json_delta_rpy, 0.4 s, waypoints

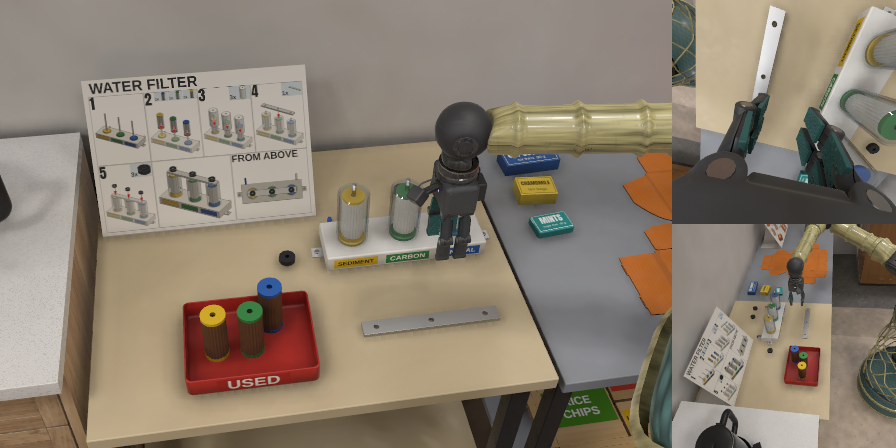R 586 -466 156, 0 -1 -100, 75 -66 0, 49. Camera 135 426 1132, 44 -57 -70, -78 -63 2

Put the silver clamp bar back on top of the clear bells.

{"arm": {"position": {"x": -24.6, "y": 53.5, "z": -87.2}, "rotation": {"roll": 0.5, "pitch": 0.2, "yaw": 0.0}}}
